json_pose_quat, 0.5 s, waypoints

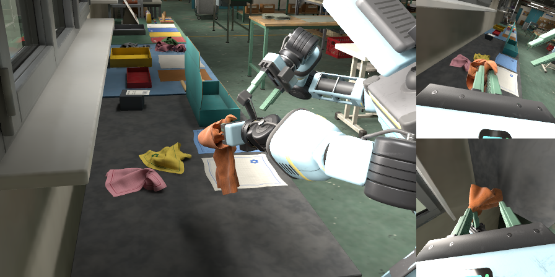R 494 -124 347, 58 46 -67, -60 -32 -74, 60. L 570 25 317, 47 -84 -25, -87 -49 2, 8. Base. Camera 553 1015 710, 6 -92 -40, -100 -7 2
{"right": {"position": [0.494, -0.124, 0.347], "rotation": [0.377, -0.796, 0.448, -0.155], "gripper": 0.060}, "left": {"position": [0.570, 0.025, 0.317], "rotation": [0.315, 0.688, -0.392, 0.523], "gripper": 0.008}, "base": [0.000, 0.000, 0.000]}

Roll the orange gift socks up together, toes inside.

{"right": {"position": [0.512, -0.133, 0.304], "rotation": [0.380, -0.793, 0.475, 0.010], "gripper": 0.063}, "left": {"position": [0.561, 0.012, 0.330], "rotation": [0.330, 0.672, -0.408, 0.523], "gripper": 0.007}}
